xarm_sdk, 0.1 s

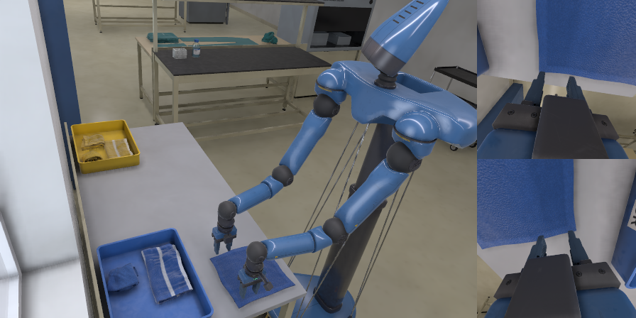R 585 -89 887, 0 0 -100, 100 0 0, 46. L 579 148 886, 0 -1 -100, -100 0 0, 46. Base. Camera 1112 850 2045, -43 -73 -54, -89 44 11
right.set_servo_cartesian([584.7, -88.9, 886.5, 179.8, 0.1, 89.9])
right.set_gripper_position(414)
left.set_servo_cartesian([578.8, 147.9, 886.0, -179.9, -0.4, -90.2])
left.set_gripper_position(414)
base.move(0.0, 0.0, 0.0)

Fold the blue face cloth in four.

right.set_servo_cartesian([593.2, -89.4, 873.6, 179.9, 0.1, 90.4])
left.set_servo_cartesian([585.9, 148.0, 873.0, -179.9, -0.4, -89.4])
base.move(0.0, 0.2, 0.0)
